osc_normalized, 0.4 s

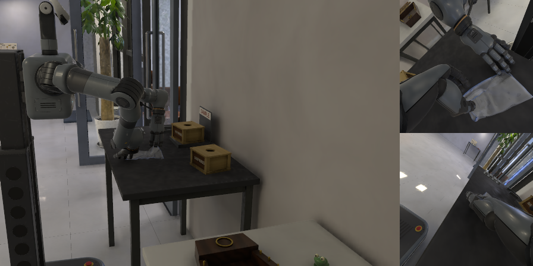R 339 6 807, -8 5 -100, -4 100 5, 28, tips 58 103 74, 33 143 96, 6 153 101, -22 144 97. L 486 102 909, -4 37 -93, 11 92 37, 35, tips 17 -21 124, 26 -73 125, 6 -73 125, -15 -73 121. Base. Camera 241 -1732 1460, 24 93 -26, 97 -25 2

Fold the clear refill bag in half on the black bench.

[0.000, 0.000, 0.000, 0.000, 0.000, 0.000, 0.46, 0.000, 0.000, 0.000, 0.000, 0.000, 0.000, 0.000, 0.000, 0.000, 0.000, 0.000, 0.000, 0.012, 0.056, 0.014, -0.450, -0.012, 0.034, 0.26, 0.000, 0.000, 0.000, 0.000, 0.000, 0.000, 0.000, 0.000, 0.000, 0.000, 0.000, 0.000, 0.000, 0.000, 0.000]
